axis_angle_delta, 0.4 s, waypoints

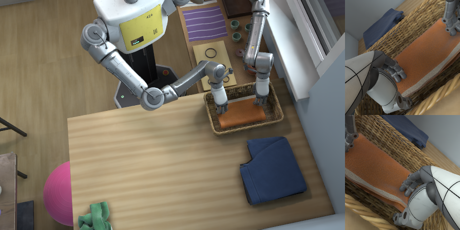R 559 195 42, -6 4 -100, 96 -28 -7, 51, tips 14 20 134, 25 89 135, 6 84 135, -11 83 131. L 624 377 44, -8 1 -100, -89 44 7, 45, tips 14 -20 134, 25 -81 136, 7 -82 135, -12 -82 132. Base. Camera 1023 -331 1534, -34 17 -92, 52 85 -4

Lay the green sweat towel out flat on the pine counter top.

right position: 2.7 -4.6 11.4; rotation: -0.27 -0.96 0.00 4.2; gripper: 4.8; thumb: 0.0 0.0 0.0; index: 0.0 -0.6 0.0; middle: 0.0 -0.1 0.0; ring: 0.0 0.0 0.0
left position: 2.8 -4.7 11.4; rotation: -0.45 -0.89 0.02 3.9; gripper: 4.8; thumb: -0.1 0.1 0.0; index: 0.0 -0.1 0.0; middle: 0.0 -0.1 0.0; ring: 0.0 -0.1 0.0
